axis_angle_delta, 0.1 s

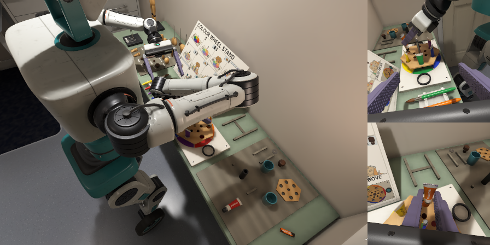R 396 -167 113, 56 -49 -67, -66 -75 0, 22. L 384 97 165, -25 -85 -47, -96 29 0, 128. Base. Camera -13 -482 787, 38 44 -82, 77 -63 2

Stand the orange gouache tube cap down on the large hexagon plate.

right position: 0.1 0.1 -0.2; rotation: -0.71 -0.69 -0.16 1.0; gripper: 1.2
left position: 0.0 0.0 0.0
base: 0.0 0.0 0.0
